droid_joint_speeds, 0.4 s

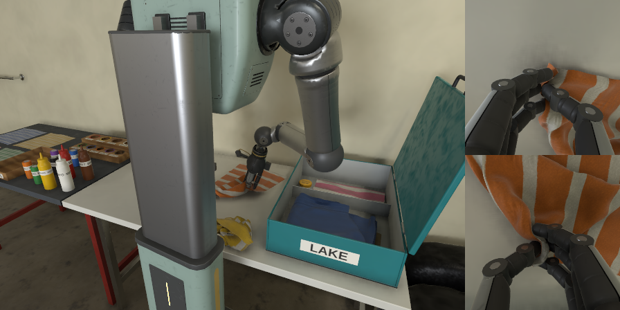R joints 16 11 -47 86 -65 -59 104, 383 44 54, 4 26 -96, 99 12 8, 0, tips 0 -8 144, 23 -3 144, 0 7 149, -23 -7 143. L joints 62 40 -125 111 -43 -38 -18, 277 200 33, 1 0 -100, 98 18 1, 0, tips 0 8 144, 23 3 144, 0 -8 148, -23 4 144. Torso joints 923. Base. Camera -549 -420 648, 79 46 -41, 50 -86 -1

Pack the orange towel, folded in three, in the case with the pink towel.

[0.00, 0.00, 0.00, 0.00, 0.01, 0.00, 0.00, 1.00, 0.000, 0.000, 0.000, 0.000, 0.000, 0.000, 0.000, 0.000, 0.000, 0.000, 0.000, 0.000, 0.00, 0.01, 0.00, 0.02, 0.00, -0.01, 0.01, 1.00, 0.000, 0.019, 0.009, 0.000, -0.019, 0.007, 0.000, -0.018, 0.006, 0.000, -0.019, 0.006, 0.000, 0.000, 0.000, 0.000]
